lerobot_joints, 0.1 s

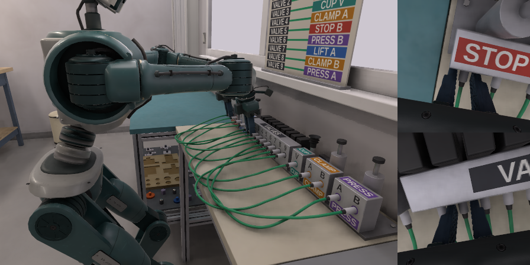R joints 89 -6 -97 62 -99 78 -111, 532 91 860, 21 0 -98, 1 -100 0, 20. L joints 92 58 -101 93 83 -70 36, 531 332 857, 22 0 -98, 0 -100 1, 20. Torso joints 332. Base. Camera 140 -765 1184, 20 92 -34, 98 -22 0
{"right_j1.pos": 88.8, "right_j2.pos": -5.8, "right_j3.pos": -97.2, "right_j4.pos": 61.9, "right_j5.pos": -99.0, "right_j6.pos": 78.5, "right_j7.pos": -111.0, "right_grip.pos": 18, "left_j1.pos": 91.8, "left_j2.pos": 58.3, "left_j3.pos": -100.9, "left_j4.pos": 92.5, "left_j5.pos": 83.3, "left_j6.pos": -70.2, "left_j7.pos": 36.1, "left_grip.pos": 18, "t1.pos": 332.0, "forward.pos": 0.0, "left.pos": 0.0, "turn_left.pos": 0.0}

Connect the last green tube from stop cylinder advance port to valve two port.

{"right_j1.pos": 91.0, "right_j2.pos": -4.6, "right_j3.pos": -96.1, "right_j4.pos": 65.5, "right_j5.pos": -97.9, "right_j6.pos": 80.5, "right_j7.pos": -109.0, "right_grip.pos": 18, "left_j1.pos": 92.8, "left_j2.pos": 59.0, "left_j3.pos": -100.3, "left_j4.pos": 93.6, "left_j5.pos": 83.7, "left_j6.pos": -71.6, "left_j7.pos": 36.3, "left_grip.pos": 18, "t1.pos": 332.1, "forward.pos": 0.1, "left.pos": 0.0, "turn_left.pos": 0.0}
